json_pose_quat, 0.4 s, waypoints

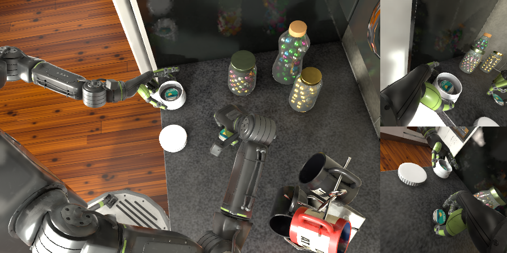R 490 -248 18, 0 2 -100, 37 93 2, 34, tips 15 13 125, 15 81 125, 6 44 75, -10 40 66, -22 39 60. L 486 -30 22, 27 -80 -53, -96 -26 -8, 92, tips 16 -7 125, 25 -134 107, 6 -95 125, -10 -41 58, -21 -40 53. Camera 145 -502 942, 29 34 -90, 62 -78 -9
{"right": {"position": [0.490, -0.248, 0.018], "rotation": [0.001, -0.186, -0.982, -0.013], "gripper": 0.034, "thumb": [0.015, 0.013, 0.125], "index": [0.015, 0.081, 0.125], "middle": [0.006, 0.044, 0.075], "ring": [-0.010, 0.040, 0.066], "little": [-0.022, 0.039, 0.060]}, "left": {"position": [0.486, -0.030, 0.022], "rotation": [0.265, 0.684, -0.545, 0.405], "gripper": 0.092, "thumb": [0.016, -0.007, 0.125], "index": [0.025, -0.134, 0.107], "middle": [0.006, -0.095, 0.125], "ring": [-0.010, -0.041, 0.058], "little": [-0.021, -0.040, 0.053]}}

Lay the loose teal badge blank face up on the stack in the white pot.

{"right": {"position": [0.489, -0.249, 0.014], "rotation": [0.001, -0.186, -0.982, -0.012], "middle": [0.006, 0.044, 0.074]}, "left": {"gripper": 0.077, "thumb": [0.015, -0.024, 0.124], "middle": [0.006, -0.078, 0.124], "ring": [-0.010, -0.041, 0.059], "little": [-0.021, -0.040, 0.054]}}
